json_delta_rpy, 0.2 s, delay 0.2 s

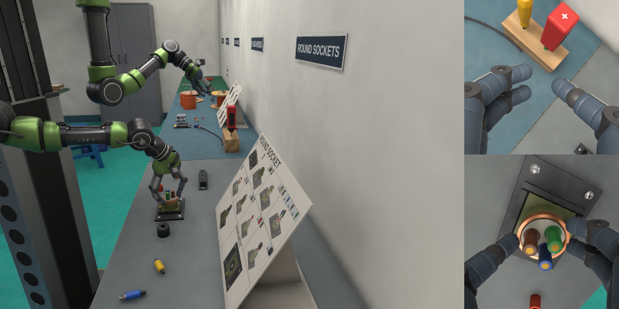R 378 29 55, 0 0 -100, -65 -76 0, 42, tips 0 -29 145, 12 30 147, -12 30 147. L 337 552 301, 35 44 -83, 84 -54 7, 18, tips 0 18 146, 12 -17 147, -12 -17 147. Base. Camera 777 -728 531, -23 90 -37, 97 24 0

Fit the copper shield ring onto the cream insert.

{"right": {"position": {"x": 0.2, "y": -0.6, "z": 0.4}, "grip": 0.40, "thumb": {"thumb_x": 0.0, "thumb_y": -2.8, "thumb_z": 0.1}, "index": {"index_x": 0.0, "index_y": 2.5, "index_z": 0.1}, "middle": {"middle_x": 0.0, "middle_y": 2.5, "middle_z": 0.1}}, "left": {"position": {"x": 29.9, "y": -23.4, "z": -11.7}, "rotation": {"roll": -1.8, "pitch": -1.0, "yaw": -0.1}, "grip": 0.68, "thumb": {"thumb_x": 0.0, "thumb_y": 12.6, "thumb_z": -0.8}, "index": {"index_x": 0.0, "index_y": -12.1, "index_z": -0.7}, "middle": {"middle_x": 0.0, "middle_y": -11.3, "middle_z": -0.7}}}
